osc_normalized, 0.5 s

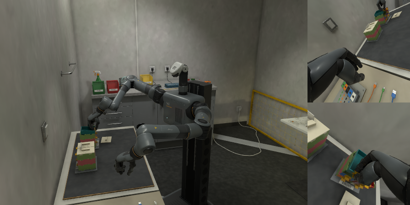R 572 -383 988, -10 -8 -99, 86 -51 -4, 3, tips 16 36 123, 24 55 124, 6 56 124, -14 43 56. L 703 303 1030, 3 -11 -99, -50 86 -11, 18, tips 17 -29 123, 25 -64 125, 6 -64 125, -13 -40 67. Base. Camera 1179 1187 1681, -57 -77 -29, -80 59 -1

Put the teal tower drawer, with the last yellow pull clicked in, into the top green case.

[-0.044, -0.008, -0.035, 0.159, -0.065, 0.015, 1.00, 0.002, 0.006, -0.006, 0.000, 0.007, 0.006, 0.000, 0.000, 0.000, 0.000, 0.000, 0.000, 0.000, 0.000, 0.000, 0.000, 0.000, 0.000, 0.61, 0.000, 0.000, 0.000, 0.000, 0.000, 0.000, 0.000, 0.000, 0.000, 0.000, 0.000, 0.000, 0.000, 0.000, 0.000]
